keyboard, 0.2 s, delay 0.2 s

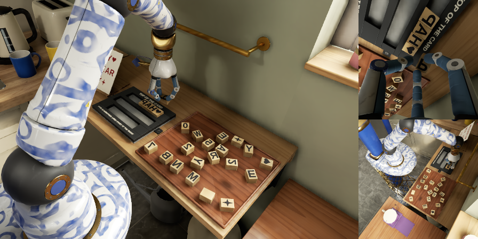R -38 520 733, -2 100 -3, 66 4 75, 27, tips 0 -19 144, 20 9 146, -21 9 146. Base. Camera 605, 3 65 76, 100 -4 0

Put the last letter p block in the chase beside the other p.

> a20 r1 w11 k5 q19 x15
